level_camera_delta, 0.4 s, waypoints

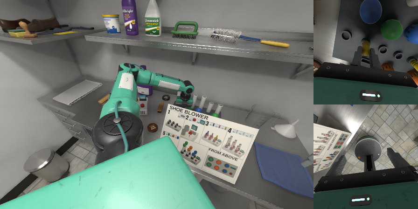R 419 303 66, 0 100 0, 42 0 -91, 110. L 194 583 608, 0 100 0, 98 0 -17, 20. Base. Head 65 40. Camera 661, 0 65 76, 100 0 0

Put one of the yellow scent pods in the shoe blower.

R500500500500500500500 L471428512500497500480 B500500500
